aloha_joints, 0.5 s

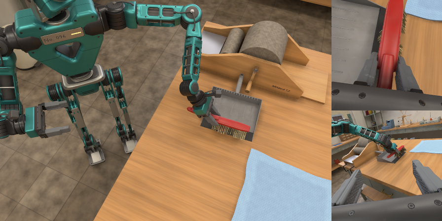R joints 17 19 -2 118 -81 78 -43, 395 -67 1082, 9 99 -7, 99 -9 -4, 94. L joints 93 71 -120 98 -139 61 99, 495 505 883, 43 48 -76, 75 -66 0, 36. Torso joints 213. Camera 952 101 1816, -52 19 -83, 35 94 0
[1.625, 1.242, -2.098, 1.714, -2.425, 1.063, 1.727, 0.38, 0.294, 0.328, -0.037, 2.068, -1.412, 1.368, -0.742, 1.00, 0.213]

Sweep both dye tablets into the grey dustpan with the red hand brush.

[1.643, 1.299, -2.086, 1.745, -2.409, 1.076, 1.679, 0.00, 0.293, 0.328, -0.036, 2.068, -1.412, 1.368, -0.743, 1.00, 0.213]
